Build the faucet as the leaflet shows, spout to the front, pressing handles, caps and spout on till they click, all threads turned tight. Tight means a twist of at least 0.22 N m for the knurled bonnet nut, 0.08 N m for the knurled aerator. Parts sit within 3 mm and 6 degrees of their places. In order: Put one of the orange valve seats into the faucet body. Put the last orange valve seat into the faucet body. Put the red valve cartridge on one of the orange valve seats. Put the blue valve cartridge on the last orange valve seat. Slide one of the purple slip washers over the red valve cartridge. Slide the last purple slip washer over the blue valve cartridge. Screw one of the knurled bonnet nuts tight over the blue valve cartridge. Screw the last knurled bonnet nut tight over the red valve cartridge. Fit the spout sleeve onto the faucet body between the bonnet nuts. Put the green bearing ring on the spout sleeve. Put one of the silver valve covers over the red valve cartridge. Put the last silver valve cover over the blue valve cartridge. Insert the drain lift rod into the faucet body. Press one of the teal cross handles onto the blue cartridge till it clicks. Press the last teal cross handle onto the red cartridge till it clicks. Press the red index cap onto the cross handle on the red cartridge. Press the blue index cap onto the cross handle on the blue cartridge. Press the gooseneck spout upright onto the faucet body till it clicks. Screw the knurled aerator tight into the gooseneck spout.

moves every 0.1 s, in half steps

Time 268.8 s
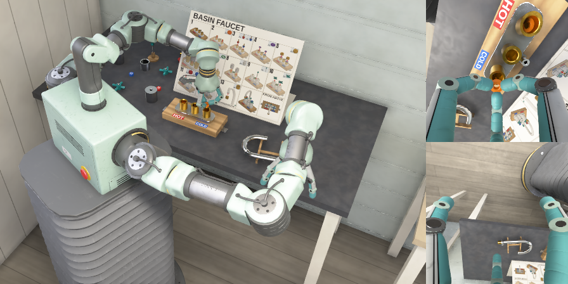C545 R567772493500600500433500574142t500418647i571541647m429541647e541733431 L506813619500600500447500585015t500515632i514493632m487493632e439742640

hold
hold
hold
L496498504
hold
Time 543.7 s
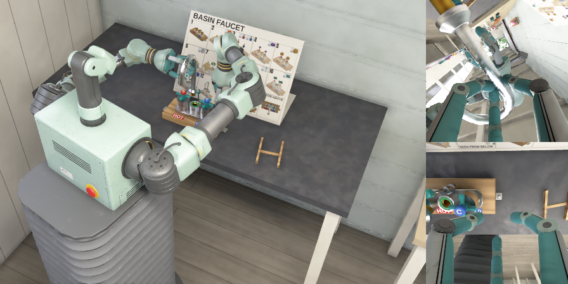C545 R522798609501600500556499417050t500468646i529517646m471517646e534730539 L492777625590500457543499590010t500518646i504491641m494491642e381795615

hold
R503496494 L503496494
L505496493
hold
hold
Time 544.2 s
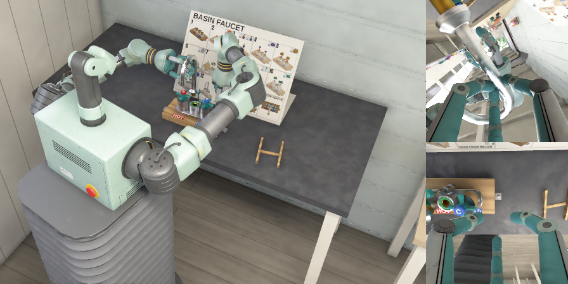C545 R522798608501600500556500417050t500468646i529517646m471517646e535730539 L493777625590500457543499590010t500518646i504491641m494491642e381795615

hold
L503504494497502495500
L504514491497504490500
R500498496 L506526490
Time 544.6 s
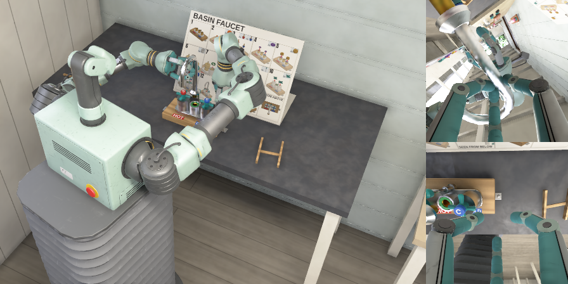C545 R522798608501600500556499417050t500468646i529517646m471517646e535730539 L493778624590497456544499590010t500518646i504491641m494491642e382796614

L503528494497502495500
L501522495499500498500
L500516496
L500508496
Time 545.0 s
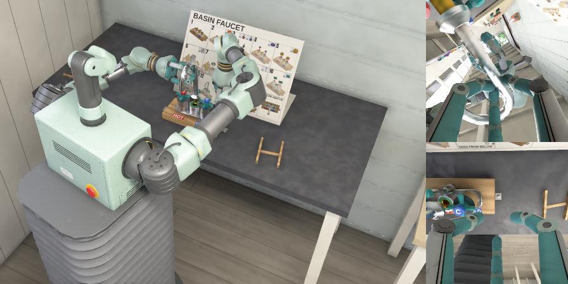C545 R522798608501600500556500417050t500468646i529517646m471517646e535730539 L494783624590495456544499590010t500518646i504491641m494491642e383799612

L501502497
hold
hold
hold
L499504498498500501500
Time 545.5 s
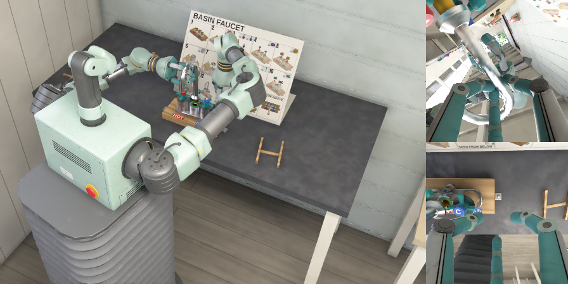C545 R522798608501600500556499417050t500468646i529517646m471517646e535730539 L494783624590495456544499590010t500518646i504491641m494491642e383800612

L499512498
L499520498
L500522496
L500520496
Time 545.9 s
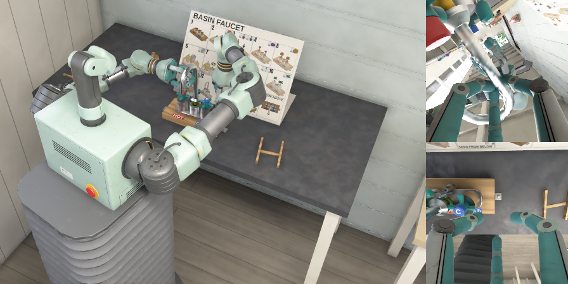C545 R522798608501600500556499417050t500468646i529517646m471517646e535730539 L494787624590495456544500590010t500518646i504491641m494491642e383801611

L500516496
hold
hold
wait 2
L501504497
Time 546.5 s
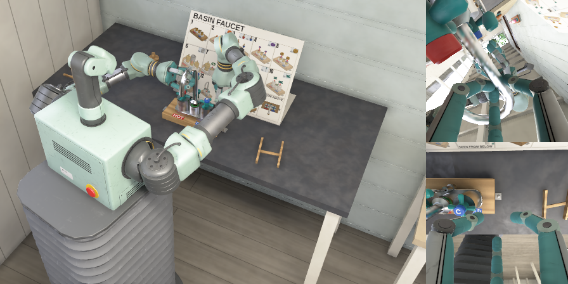C545 R522798608501600500556500417050t500468646i529517646m471517646e535730539 L494789624590495456544500590010t500518646i504491641m494491642e383802611

L501512497
L501516497
L501512497
L500514496
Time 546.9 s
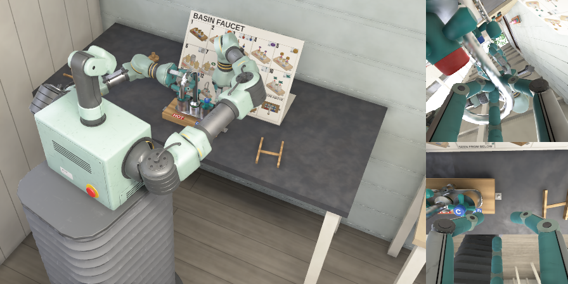C545 R522798608501600500556499417050t500468646i529517646m471517646e535730539 L494792625590495456544500590010t500518646i504491641m494491642e383803610

L500518496
L500520496
L501526497
L502530499499498503500
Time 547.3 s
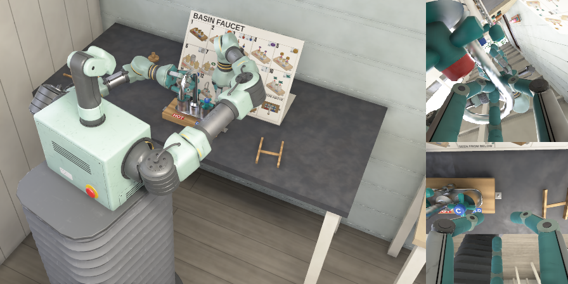C545 R522798608501600500556500417050t500468646i529517646m471517646e535730539 L494792624589494456544499590010t500518646i504491641m494491642e384803609

L502534499
L500534500
hold
hold
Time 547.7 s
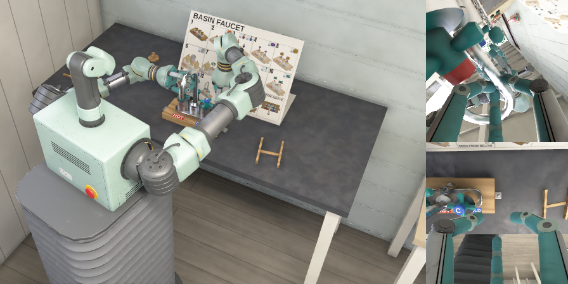C545 R522798608501600500556500417050t500468646i529517646m471517646e535730539 L494793624590493456544498590010t500519646i502491641m493491642e385804609

L501532497
hold
hold
L501538497
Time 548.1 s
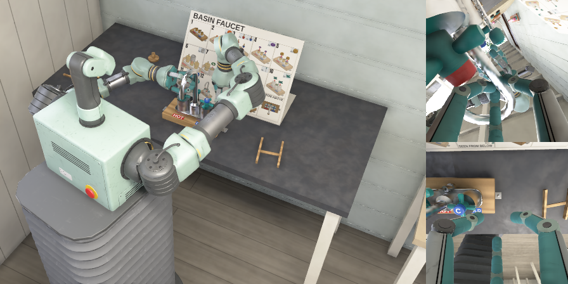C545 R522798608501600500556500417050t500468646i529517646m471517646e535730539 L494793624590493456544498590010t500519646i502491641m492491642e385804609

L501544497
hold
L502542499
hold
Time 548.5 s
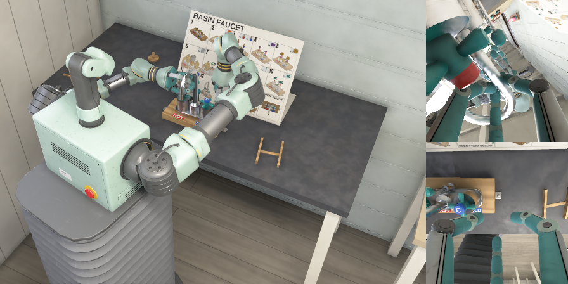C545 R522798608501600500556500417050t500468646i529517646m471517646e534730539 L494794624589492456544498590011t500518646i500491641m491491643e385805608

hold
hold
L502524499t500466477i478522474m532522471
L502510499t500467479i479521476m531521473
L502500499t500468479i480521477m530521474
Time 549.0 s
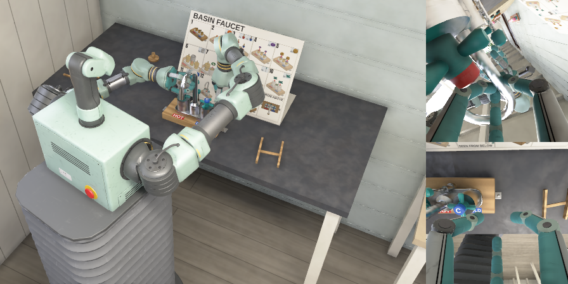C545 R522798608501600500556500417050t500468646i529517646m471517646e534730539 L493794624590493456544498590011t500518646i500491641m491491643e385804609

L502494499t500468480i480521478m529520475
L502492499t500469481i480520478m528520476
L502492499i480520478
L502492499
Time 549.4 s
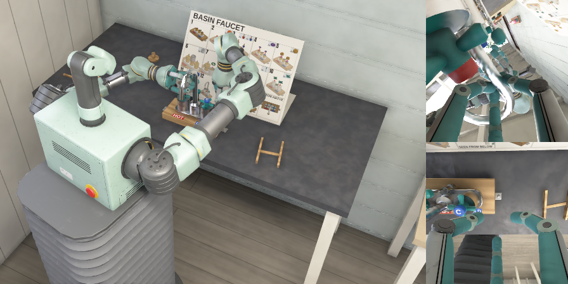C545 R522798608501600500556499417050t500468646i529517646m471517646e535730539 L494793624590495456544500590011t500518646i502490641m492490643e383804609

Lt500470482i480520479m526520478
hold
Lt500471482i481520479m525520478
Li481520480
Lt500471483m524520479
L501496497500500500500
hold
hold
L501496497
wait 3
Li482520480m523520479
Lt500472483i482516481m522518480
Lt500482489i493510490m512512489
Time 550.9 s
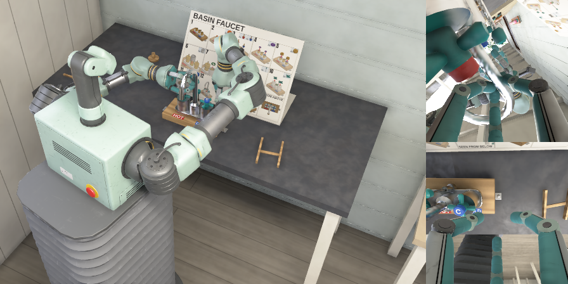C545 R522798608501600500556500417050t500468646i529517646m471517646e535730539 L493793624590495456544500590011t500518646i502490641m492490642e383803609

L502494499t500500497i512499501m493501500
L502494499t500512500i524491505m480494504
Lt500513501i526491506m477493505
Lt500512502i524493506m478493505
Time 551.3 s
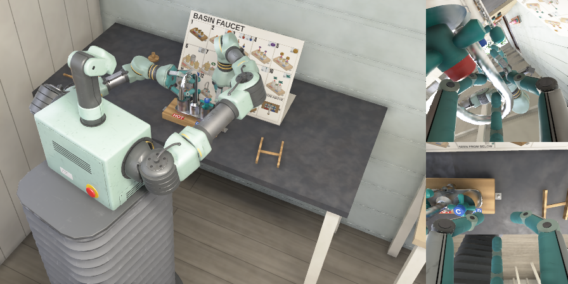C545 R522798608501600500556499417050t500468646i529517646m471517646e535730539 L494793624590495456544500590043t500530646i524483646m474485646e383803610

Lt500504501i510500502m487497502
Li502502500m498500500
L500496496t500499500i497502500m503502500
Li497501500m505502500
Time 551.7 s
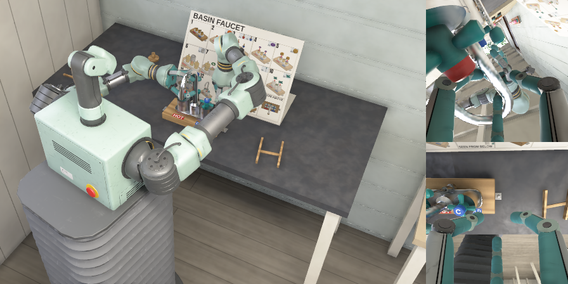C545 R522798608501600500556499417050t500468646i529517646m471517646e535730539 L494793624590495456544500590051t500532647i529484647m469484647e383803610

Lm504501500
hold
hold
R522502471 L475484508i499500500m501500500
R546506440 L448472521
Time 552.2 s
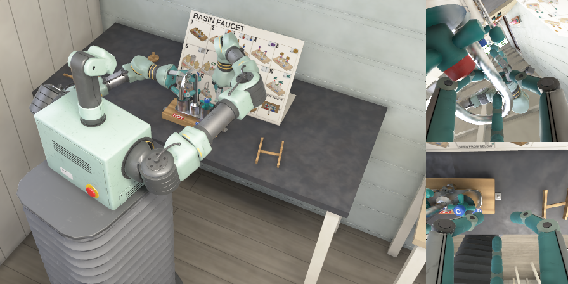C545 R523798608501600500556499417050t500468646i529517646m471517646e535730538 L493792625590495456544500590048t500531647i528484647m472484647e383803610

R576510409 L422462534
R590512389 L415460536504500502500t500499500i499500500m501500500
R600514379 L410478528514498515500t500495499i493504498m507504498
R601516376 L408500517526498529500t500498500i498501500m502501500
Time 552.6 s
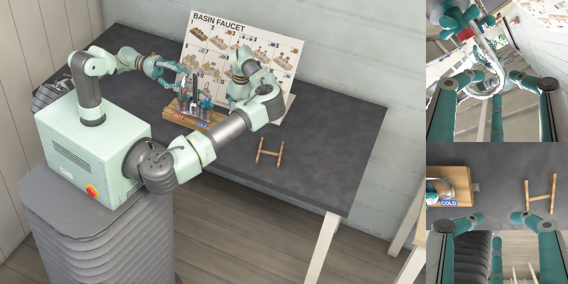C545 R537801591501600500556500417050t500468646i529517646m471517646e549729522 L479787631590498456544499590044t500530647i526485647m474485647e372797612

R601516376 L403520508537498539500t500494498i493504497m507504497
R599514380 L401530505542500545500t500501500i501499500m499499500
R584512398 L398532504544500548500i502499501m498499501
R563508421 L398532504543502549500
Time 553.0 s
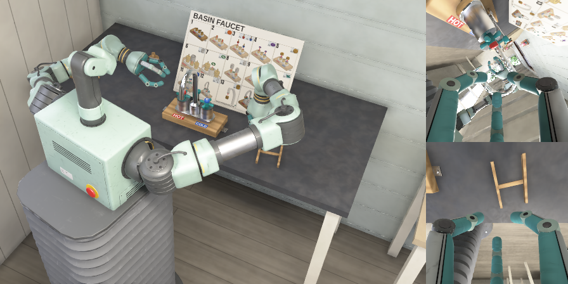C545 R554803571500600500556500417050t500468646i529517646m471517646e560730501 L462793633587530461544489589039t500528646i523486646m477486646e355784614

R535504454 L398532504543502549500
L398532504543504549500
L398534504544504551500
L398534504544506551500
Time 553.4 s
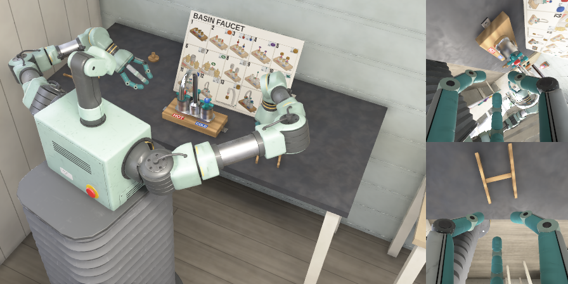C545 R558804565500600500556500417050t500468646i529517646m471517646e562731496 L444800634573562471550481584042t500529646i525486647m475486647e342771613

L398532504542506552500
L400532503539506551500
L402534502539508551500
L402536502538508552500
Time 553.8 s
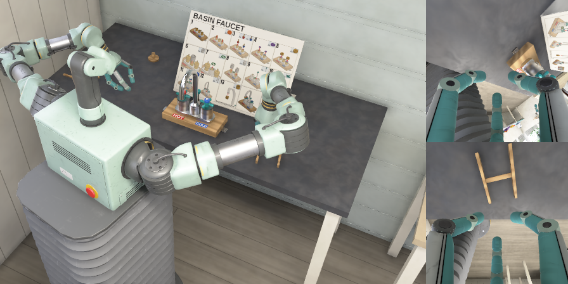C545 R558804565500600500556500417050t500468646i529517646m471517646e562731496 L426807636549586487559477577042t500529646i525486647m475486647e335762610

L402536502539510554500
L403534504537510555500
L403536504537510555500
L406534502534508554500
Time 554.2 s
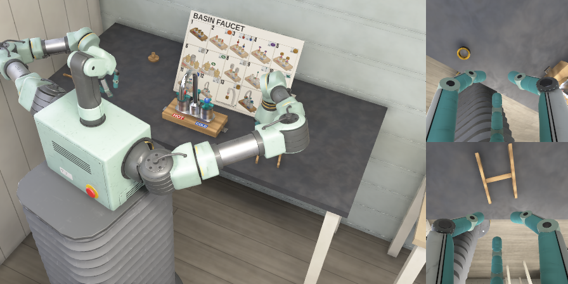C545 R558804565500600500556500417050t500468646i529517646m471517646e561731496 L409814637519598506570482569042t500529646i525486647m475486647e331757608

L419530501529508546500
L440520500522506533500
L465512500512504521500
hold
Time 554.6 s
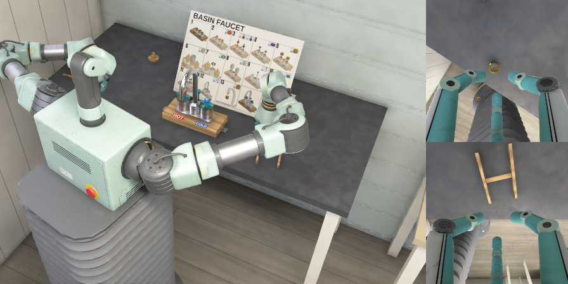C545 R558804565500600500556500417050t500468646i529517646m471517646e561731496 L396818638498598520576489564042t500529646i525486647m475486647e330757607

hold
hold
hold
L497512511
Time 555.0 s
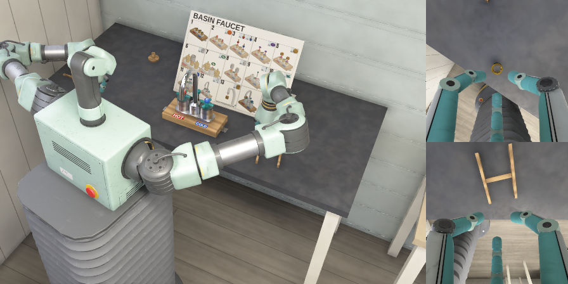C545 R558804565500600500556500417050t500468646i529517646m471517646e561731496 L396819638496598520576490564042t500529646i525486647m475486647e330757607

L496526521501498502500
L495544519
L499554510t500497500i498501500m502501500
L498556501t500497499i494503498m506503498
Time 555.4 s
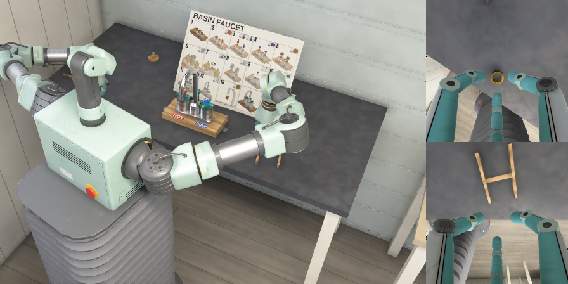C545 R558804566500600500556500417050t500468646i529517646m471517646e561731496 L395827641495598520576490564040t500528646i524486647m476486647e331759608

L499552498t500498500i498501500m502501500
L499540498t500496499i494504498m506504498
L501528497t500500501i501499501m499499501
L501514497
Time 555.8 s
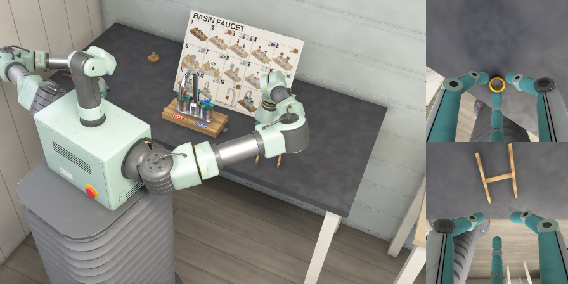C545 R558804565500600500556500417050t500468646i529517646m471517646e561731496 L395834641496598520576490564033t500525646i521488646m479488646e332762608

hold
hold
Lt500496500i496503500m503502500
Lt500495500m504503500
Lt500495500i495503500
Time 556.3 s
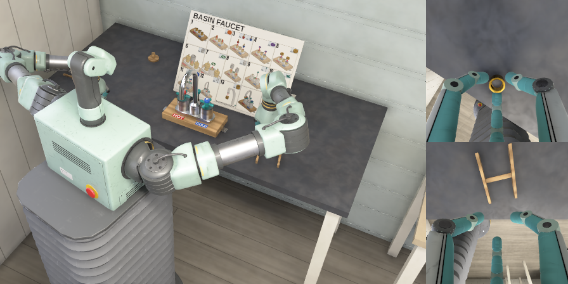C545 R558804565500600500556500417050t500468646i529517646m471517646e561731496 L395834641496598520576490564030t500523647i520489647m480489647e332763608

Lt500495500i495503500m504503500
Lt500495500m504502500
Lt500495498i493504497m507504497
Lt500490495i486508492m514508493
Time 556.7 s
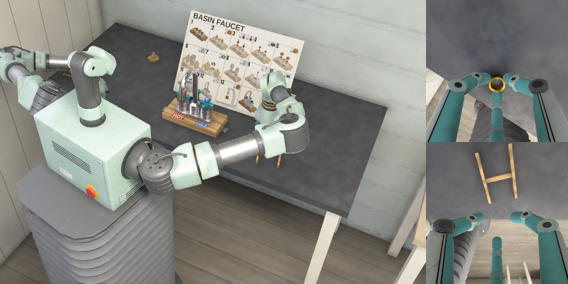C545 R558804565500600500556500417050t500468646i529517646m471517646e561731496 L395834641496598520576490564024t500520647i517490647m483490647e332763608

Lt500486492i481511488m519511488
Lm518510489
Li484510490
hold
hold
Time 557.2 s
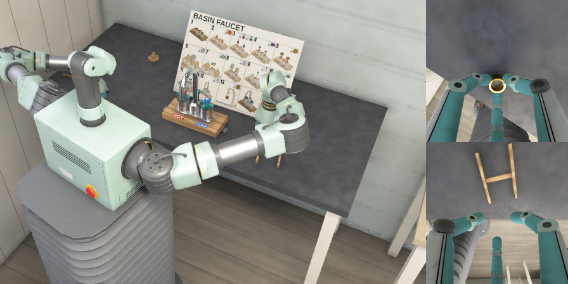C545 R558804565500600500556500417050t500468646i529517646m471517646e561731496 L395834641496598520576490564021t500519646i515491646m484491646e332763608

L501468497
L505440493
L536424474502502499500
L571426451
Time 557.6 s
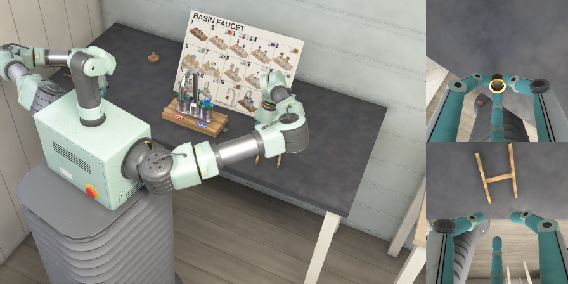C545 R558804565501600500556500417050t500468646i529517646m471517646e561731496 L398826639496598521576490564021t500519646i515491646m484491646e332760608

L602430433502504499500
L616430425501504502500
L621430422501504502500
L622430419500504500500e639476567
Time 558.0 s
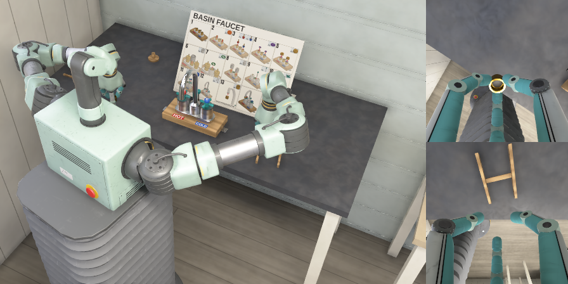C545 R558804566500600500556500417050t500468646i529517646m471517646e561731496 L418814627496598522578489562021t500519646i515491646m484491646e347763618

L620430420502504499500i485511491e643450562
L618428421e656430552
L617428420501504502500e659426541
L617428420e664426527
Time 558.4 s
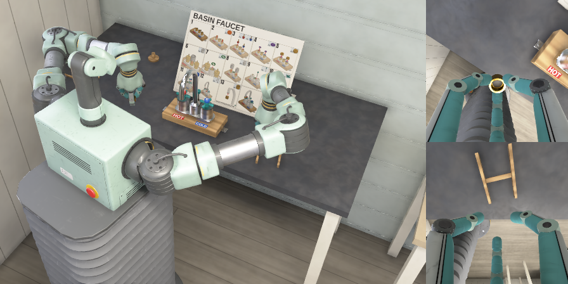C545 R558804565500600500556500417050t500468646i529517646m471517646e561731496 L439802614497597523579489560021t500519646i515491646m484491646e373753627

Re499500505 L620428420500504500500e666426510
L618430421502504499500
L618430421
L618430421502504499500e651438469
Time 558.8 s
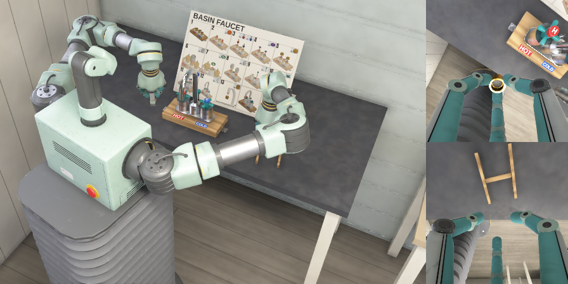C545 R558804565500600500556500417050t500468646i529517646m471517646e561731496 L459791601497597524580488559021t500519646i515491646m484491646e401741628

L620434420500504500500e648436455
L618446421500504500500
L606492428
L589542438502502499500
